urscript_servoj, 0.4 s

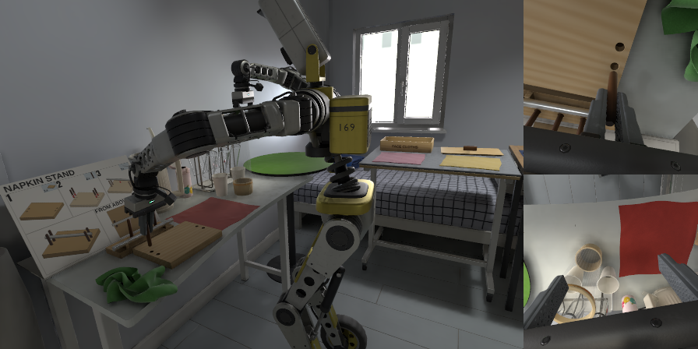R joints 116 43 -91 111 -66 98 -110, 374 -150 1107, 0 0 -100, 0 100 0, 110. L joints 90 66 -111 94 83 -56 21, 483 365 849, 24 -5 -97, 18 98 0, 11. Torso joints 409. Base. Camera -188 1001 1240, 39 -88 -28, -92 -38 -7
servoj([2.0318, 0.7470, -1.5967, 1.9336, -1.1495, 1.7160, -1.9281]) # right
rq_move(0) # right
servoj([1.5678, 1.1499, -1.9377, 1.6458, 1.4498, -0.9699, 0.3611]) # left
rq_move(230) # left
set_torso([0.409])
set_base([0.000, 0.000, 0.0000])

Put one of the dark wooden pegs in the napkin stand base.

servoj([1.5125, 1.1244, -1.9477, 1.6140, 1.4233, -0.9189, 0.3725]) # left
rq_move(255) # left
set_base([0.000, 0.000, 0.0003])
